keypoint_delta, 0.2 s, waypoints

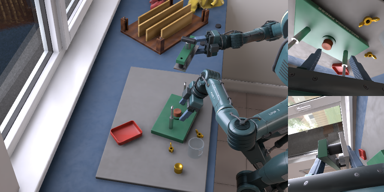R 212 1089 1461, -97 0 -23, 0 100 0, 52. L 166 1196 1179, -41 90 11, -6 9 -99, 76. Base. Camera 1305, 1 69 72, 100 -1 0

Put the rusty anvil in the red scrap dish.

R501498499500534501499455500 L501505524469485506496496503 B500500500
